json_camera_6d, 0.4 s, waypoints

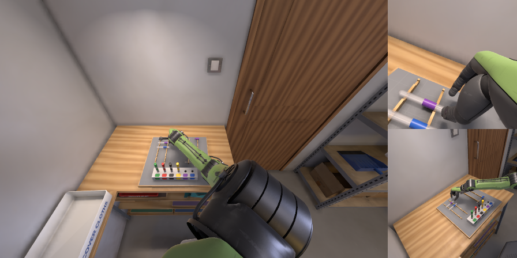R -169 75 914, -31 57 76, 0 -80 60, 11, tips 15 28 124, 15 65 126, 6 44 74, -10 41 66. Base. Head -51 44. Camera 757, 0 -72 -69
{"arm": {"position": [-0.169, 0.075, 0.914], "rotation": [-0.951, -0.182, -0.248, -0.004, -0.799, 0.602], "gripper": 0.011, "thumb": [0.015, 0.028, 0.124], "index": [0.015, 0.065, 0.126], "middle": [0.006, 0.044, 0.074], "ring": [-0.010, 0.041, 0.066]}, "base": [0.000, 0.000, 0.000], "head": [-0.888, 0.768]}

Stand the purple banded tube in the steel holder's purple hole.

{"arm": {"position": [-0.208, 0.088, 0.927], "rotation": [-0.951, -0.211, -0.226, 0.005, -0.743, 0.669], "gripper": 0.011, "thumb": [0.015, 0.028, 0.124], "index": [0.015, 0.065, 0.126], "middle": [0.006, 0.044, 0.074], "ring": [-0.010, 0.041, 0.066]}, "base": [0.000, 0.000, 0.000], "head": [-0.888, 0.768]}
